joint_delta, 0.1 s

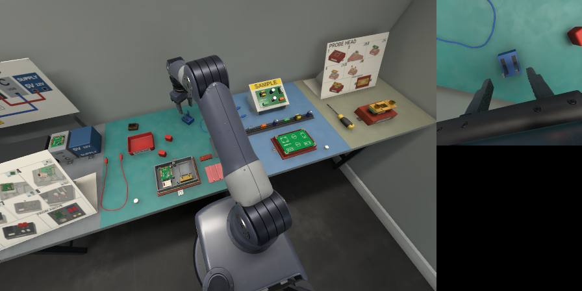R joints -9 63 46 0 70 -24, 671 101 100, 0 0 -100, -55 83 0, 60. Torso joints 540. Base. Head -17 57. Camera 9 133 732, 52 -16 -84, -30 -95 0

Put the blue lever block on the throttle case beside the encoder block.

R499512503500485502500 B500500500
